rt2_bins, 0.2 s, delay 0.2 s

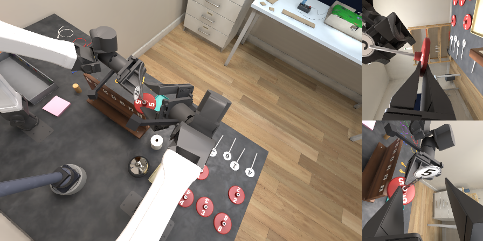R 297 -117 314, 34 87 -36, 46 18 87, 75. L 324 -70 236, -4 -100 -6, 30 4 -95, 8. Camera 109 -286 695, 44 12 -89, 54 -82 15

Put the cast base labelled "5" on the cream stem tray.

0 131 132 116 102 159 104 2 128 128 128 128 128 128 255
